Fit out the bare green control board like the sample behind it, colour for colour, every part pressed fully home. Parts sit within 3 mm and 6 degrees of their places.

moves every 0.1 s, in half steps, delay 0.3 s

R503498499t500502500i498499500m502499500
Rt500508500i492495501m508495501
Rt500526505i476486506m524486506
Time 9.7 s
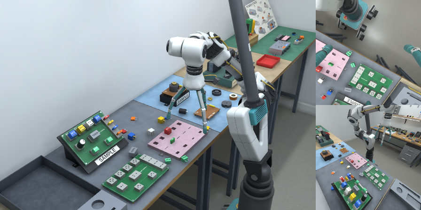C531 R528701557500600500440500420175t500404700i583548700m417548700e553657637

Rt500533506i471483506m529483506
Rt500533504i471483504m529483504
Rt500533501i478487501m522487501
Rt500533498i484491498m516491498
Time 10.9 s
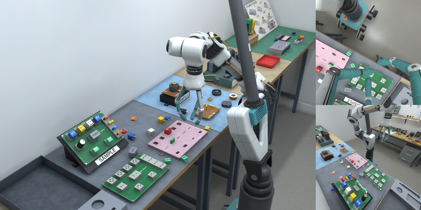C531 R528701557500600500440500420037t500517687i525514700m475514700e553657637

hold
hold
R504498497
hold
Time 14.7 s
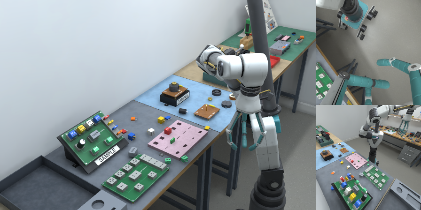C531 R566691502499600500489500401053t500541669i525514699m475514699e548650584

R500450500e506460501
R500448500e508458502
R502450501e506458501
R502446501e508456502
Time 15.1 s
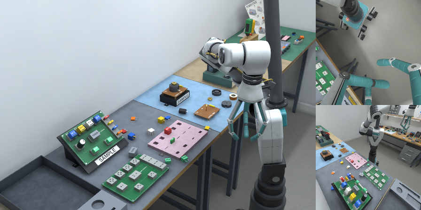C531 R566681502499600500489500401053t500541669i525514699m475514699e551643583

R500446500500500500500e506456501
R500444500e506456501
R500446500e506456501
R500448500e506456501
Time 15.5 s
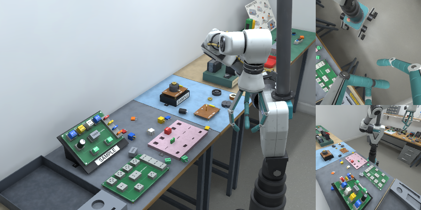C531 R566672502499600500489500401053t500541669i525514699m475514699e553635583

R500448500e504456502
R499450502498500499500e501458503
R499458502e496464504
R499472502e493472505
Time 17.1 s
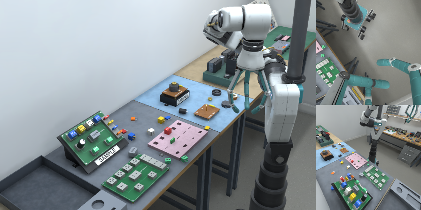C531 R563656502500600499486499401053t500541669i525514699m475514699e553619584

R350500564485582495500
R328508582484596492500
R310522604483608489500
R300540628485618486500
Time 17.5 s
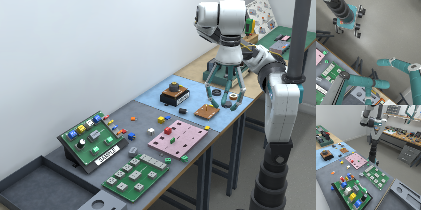C531 R542655509500600491448492415053t500541669i525514699m475514699e546621597

R294560654486626484500
R296582676487630480500
R306602696491632478500
R325622712494632477500
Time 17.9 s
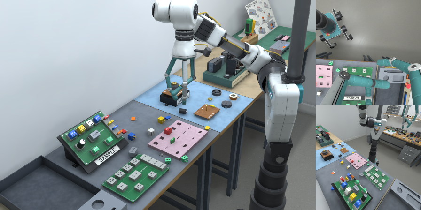C531 R512660526499598482409492460053t500541669i525514699m475514699e539627612

R349636722496630476500
R379648726501624476500
R408650722503616477500
R433648710504606478500e524566608
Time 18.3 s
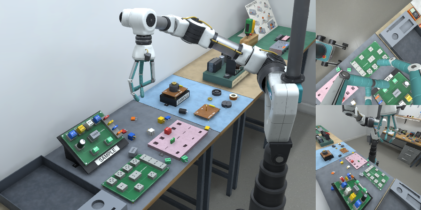C531 R477679562497597478408506539053t500541669i525514699m475514699e533639638

R458638693505596480500e527560594
R478624670506582483500
R493604640507568486500
R502580608508552488500
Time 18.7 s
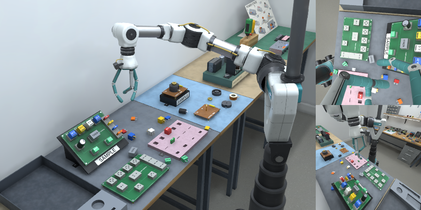C531 R461706602497598481458516589053t500541669i525514699m475514699e535654661

R505552572506534492500
R505528538504518496500
hold
hold
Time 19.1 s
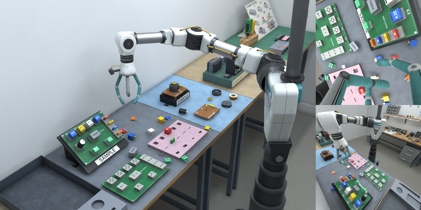C531 R459726629500599485500515599053t500541669i525514699m475514699e541663675

hold
hold
hold
R502496496
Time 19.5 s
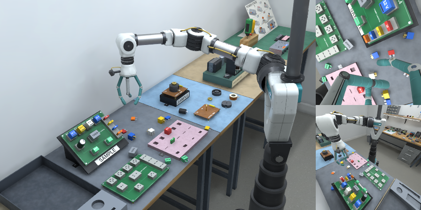C531 R460727631500599486503514599053t500541669i525514699m475514699e542664676

R503494495
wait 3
R500494500493514501500
R500492504486530502500
R498492513476546504500
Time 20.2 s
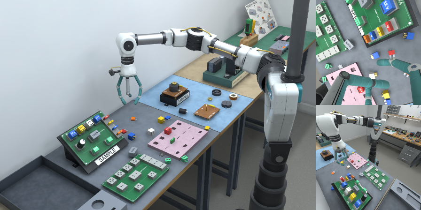C531 R460727630500599486503514599053t500541669i525514699m475514699e541663676

R497498514472554506500
R497514514469560509500
R498534513470560512500
R500570509477550511500
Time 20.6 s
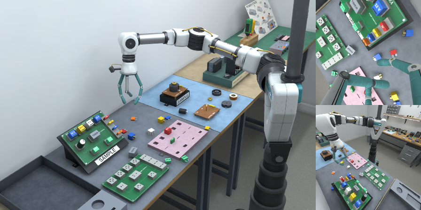C531 R459726631495597477521523595053t500541669i525514699m475514699e544665680

R502600505484536510500e541554543
R502622501490522506500e525556526
R501626498494512504500
R502618496496506503500
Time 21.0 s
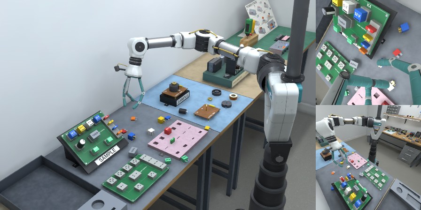C531 R457734633479592466549540578053t500541669i525514699m475514699e553672691

R501604498
R503582499
R503564499
R501538498
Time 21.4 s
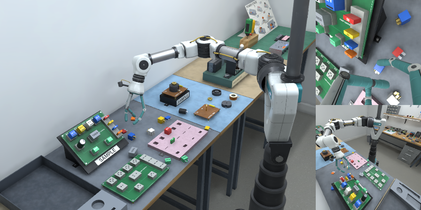C531 R456756633474590464554544572053t500541669i525514699m475514699e557682694

R502516496
hold
hold
hold
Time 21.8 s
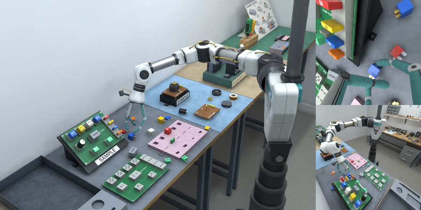C531 R456767633474590464554544572053t500541669i525514699m475514699e557688694

Ri508505500m492505500
hold
hold
Ri502501500m498501500
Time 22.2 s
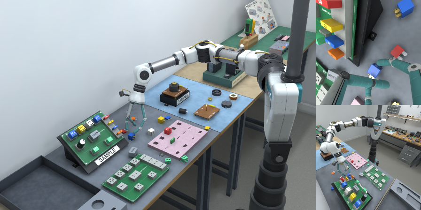C531 R456767633474590464554544572053t500541669i525514699m475514699e557688694

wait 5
R510508489
R516520481501500503500
R518532482
R510534489
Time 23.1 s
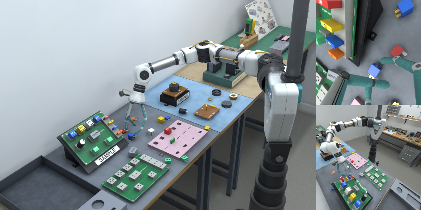C531 R456767633474590464554544572065t500541669i532519699m468519699e557688694

R504530496
R502524496
R502512496
R504504497
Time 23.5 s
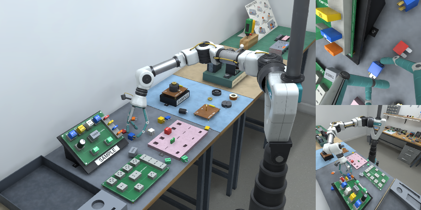C531 R458772631473590465553545572065t500541669i532519699m468519699e557690694

hold
hold
Ri489493500m511493500
Ri492495502m508495502
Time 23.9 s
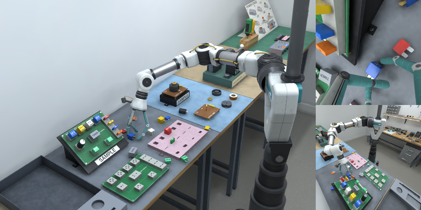C531 R458775631473589465553545572065t500541669i532519699m468519699e557692694

Ri491495502m509495502
Ri490495501m510495501
Ri488493500m512493500
Ri487493499m513493499
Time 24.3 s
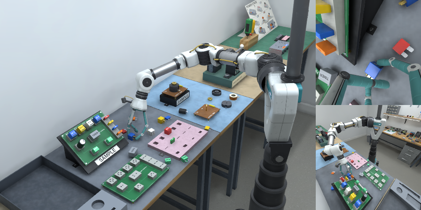C531 R459775631473589465553545572052t500541669i525514701m475514701e557692694

Ri485495497m515494497
Ri486498497m515496497
Ri487500497
hold
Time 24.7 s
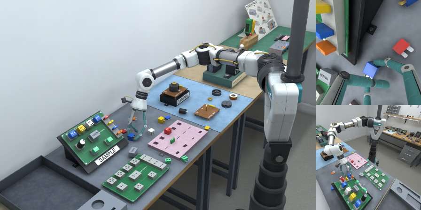C531 R459775631473590465553545572045t500541669i521507703m479509703e557692694

Rm515496496
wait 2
R503484495500508500500
R504470491500516500500
R509466482500532500500
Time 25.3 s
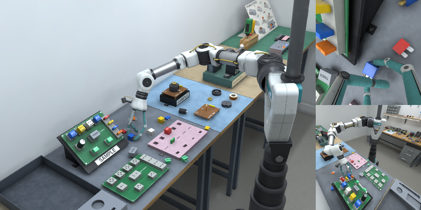C531 R459775631473589465553545572044t500541669i520507703m479509703e557692694

R514472476500546500500e504460509
R517484466500558500500e496460500
R518488460500562500500
R519494453501564498500
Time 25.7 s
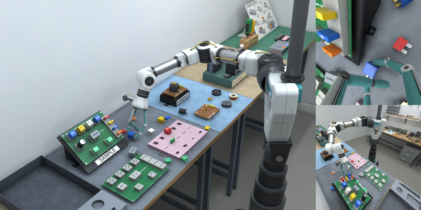C531 R459771629467589469565545562044t500541669i520507703m479509703e558687695

R519496453501566498500
R518498455501568498500
R516500459500566500500
R512504463500560500500
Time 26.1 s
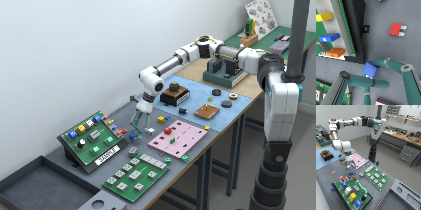C531 R461770623459590482581544537044t500541669i520507703m479509703e556682694

R511510470500552500500
R507518477498538499500e470504465
R506524483500526500500
R504520493500514500500
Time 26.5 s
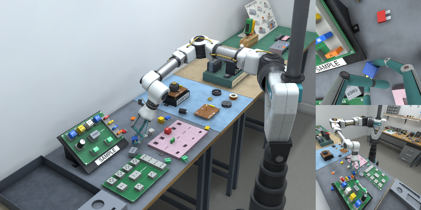C531 R463771617456590500590544501044t500541669i520507703m479509703e547679685

hold
hold
hold
hold
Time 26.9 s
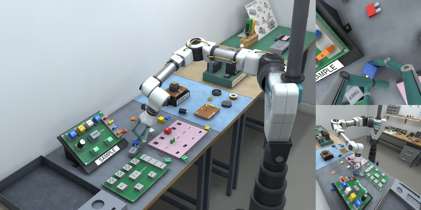C531 R464775616456590505589544490044t500541669i520507703m479509703e544679681

Ri513507500m487507500
hold
Ri514507500m486507500
Ri507505499m492506499
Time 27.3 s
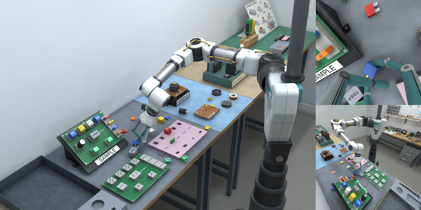C531 R464775616456590505589544490045t500541669i521508703m479509703e544680681

Ri501502499m499502499
Ri498500499m502500499
Ri498501499m503500499
Ri499502499m502501498
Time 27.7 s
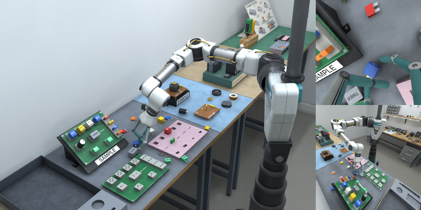C531 R464775616456590505589544490067t500541669i535517702m464518703e544680681

Ri500502499m501501498
Ri500501499
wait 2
R503474499499494502500
R504452500500484504500
R504440504500464509500
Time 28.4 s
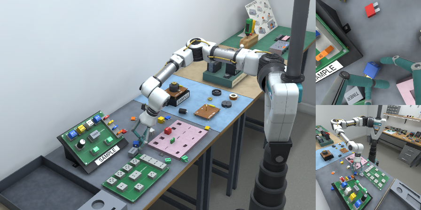C531 R464775616456590505589544490065t500541669i533518700m467518700e544680681

R505450507499448511500
R505468512498436513500
R505482513497432514500e560508559
R505490513496432513500
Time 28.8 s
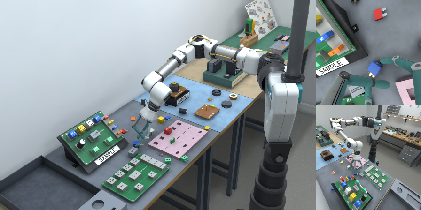C531 R464768616453588499588547502065t500541669i533518700m467519700e547677684

R503494513493432514500
R502498514492430512500
R499500515491430513500
R497498514489430513500
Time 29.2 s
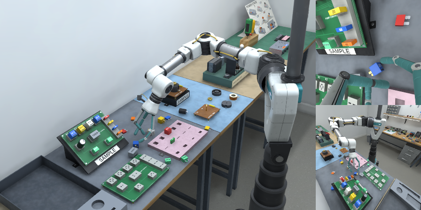C531 R465764617451584477577554535065t500541669i533518700m467519700e557678695

R498498513488430512500
R496498512488430512500
R496500509486432511500
R497500505487438509500
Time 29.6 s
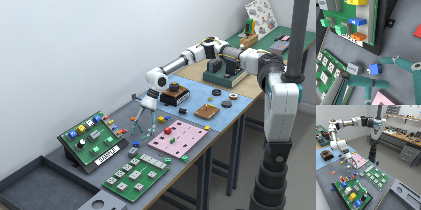C531 R465764618461580454553560560065t500541669i533518700m467519700e565686700

R498500504488446505500
R499500502491456504500
R497502501494466504500
R500504500496478503500
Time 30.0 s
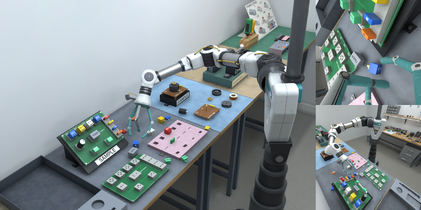C531 R465765619482573434520568570065t500541669i533518700m467519700e563698697

hold
hold
hold
hold
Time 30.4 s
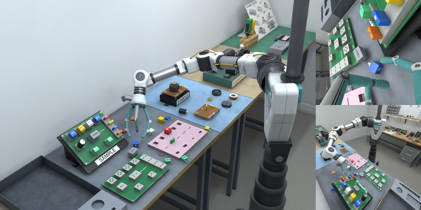C531 R466765620492570429508571570065t500541669i533518700m467519700e558701692

hold
hold
R503498499
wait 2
R501498498i492496499m508496499
hold
Ri494497500
Rm502499500
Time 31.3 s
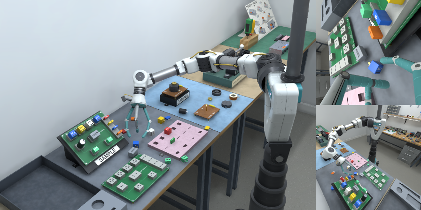C531 R466765620492571430508571570064t500541669i533518700m467518700e558701692

hold
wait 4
R501510485500492500500
R499524475500484500500
R498536472501484498500
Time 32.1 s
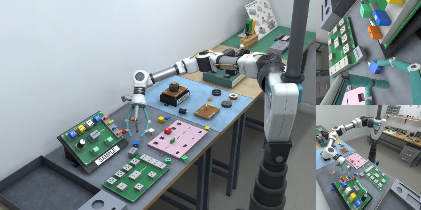C531 R466765620492571430508571570053t500541669i525514700m475514699e558701692

R498538481502488501500
R502534492
R504526497
R504514497500500500500
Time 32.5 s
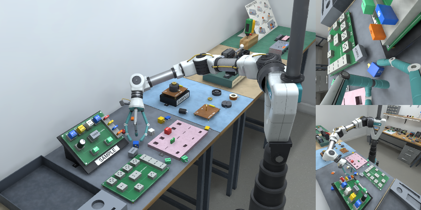C531 R465771616498571429502571571053t500541669i525514700m475514699e554704687

hold
hold
Ri501501500
R501498498i502501500
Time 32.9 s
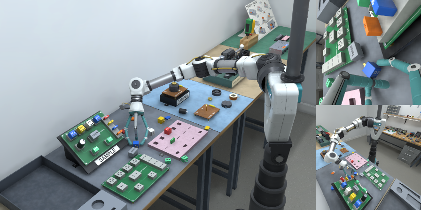C531 R465775616498571429501571571052t500541669i524514700m475514699e553706686

Rm511494500
Ri489494500m508495502
Ri493496502m509495501
Ri494497502m510494500
Rm512495499
Rm514495498
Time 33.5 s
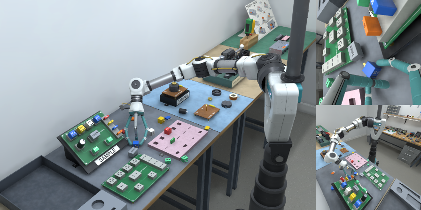C531 R465775616498571429501571571045t500541669i522513700m482510700e553706686

Ri493499499m512498498
Ri492498499m510501499
Ri490497498m508502499
hold
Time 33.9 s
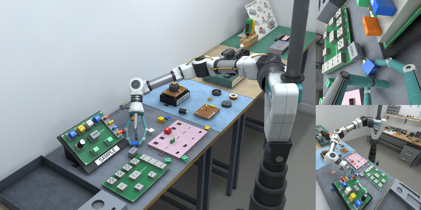C531 R465775616498571429501571571041t500541669i523511703m487505702e553706686

hold
R506476501504500500500
R513454504509500500500
R531430513522500500500e515434537
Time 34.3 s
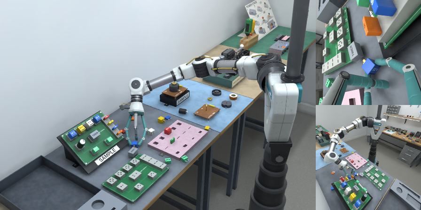C531 R465775616498571429501571571041t500541669i523510703m487505703e553706686

R551424523537500498500
R568426534550502498500
R579440539559502498500
R582454541563502498500
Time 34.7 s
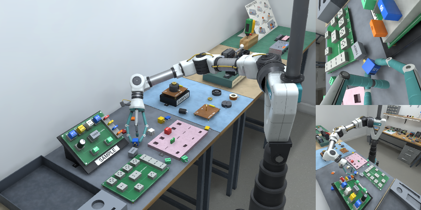C531 R467769617498574433501567574041t500541669i523510703m487506703e555701689

R584466542564504496500
R584474542565506494500
R584480542565508494500
R582486541566512493500e481438479
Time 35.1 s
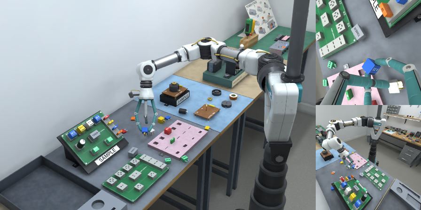C531 R482759627498594466503534594041t500541669i523510703m487506703e560679697

R582490541566516493500
R580494542565522490500
R576498540562526488500
R572500540559534485500
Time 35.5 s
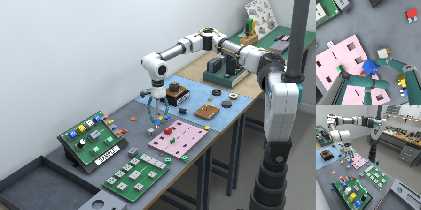C531 R495756636500600500508500600041t500541669i523510703m487506703e560671696

R566502537555540483500
R561502535552544481500e453502450
R555504534546546480500e455496446
R545502531538546483500e466494456
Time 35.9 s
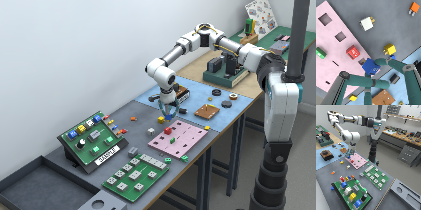C531 R511756648512591540524458588041t500541669i523510703m487506703e551664687

R535500524528540485500
R522500513517528488500
R513500506
hold
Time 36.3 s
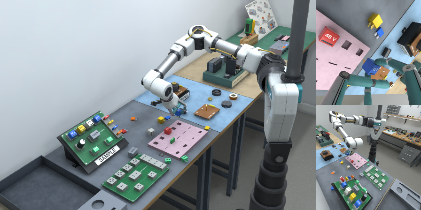C531 R521756654532577555538436567041t500541669i523510703m487506703e545664680

hold
hold
hold
B501502500
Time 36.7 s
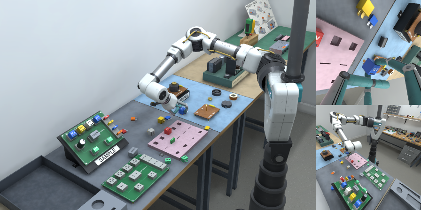C531 R524755657543571556542429557041t500541669i523510703m487506703e543665678

B504508500
B509516499
B515526499
B520535499
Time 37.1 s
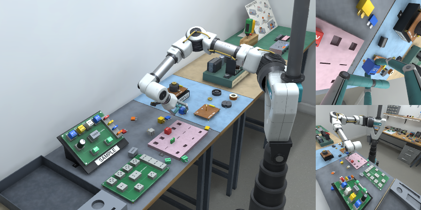C531 R524755656543571556542430557041t500541669i523510703m487506703e542665677

R499496488502500501500 B524542499
R500496491 B527547498
B530552498
B532556498
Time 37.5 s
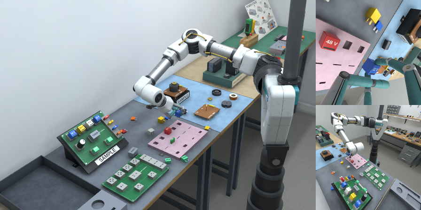C531 R517756648543571556542430557041t500541669i523510703m487506703e536665668

B534559498
B535560498
B535560498
B534559498
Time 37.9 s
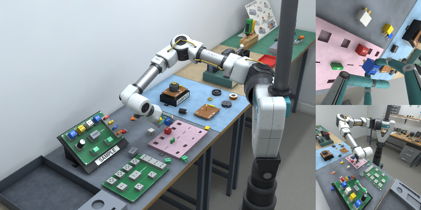C531 R501755625543571556543429556041t500541669i523510703m487506703e518665643

B532557498
B530553499
B527548499
B524542499
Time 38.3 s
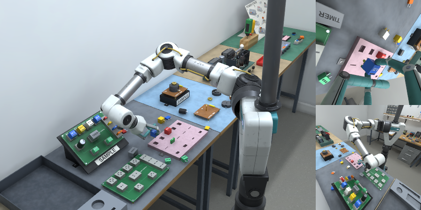C531 R486755604543571556543429556041t500541669i523510703m487506703e505665626

B520535499
B515526499
B510518499
B505509500
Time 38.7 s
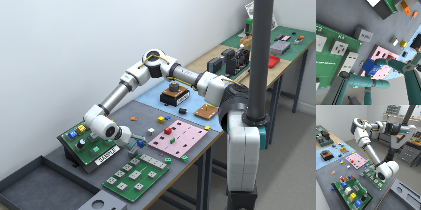C531 R472755585544571556543429556041t500541669i523510703m487506703e492665607

hold
hold
hold
hold
